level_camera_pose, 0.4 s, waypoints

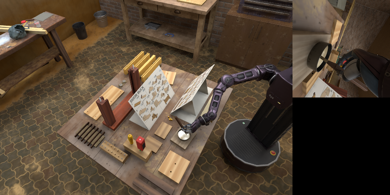R 172 1133 651, -87 41 28, -34 -8 -94, 8, tips 10 30 103, 21 50 104, 1 51 104, -8 34 48, -16 30 49. Base. Camera 1232, -6 77 64, 100 8 0
R543783413413541528466492406008t500500500i500500500m500500500r500500500l500500500 B500500500

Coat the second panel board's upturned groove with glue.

R534783412413541528466492406000t504530483i496484493m503485492l501501500
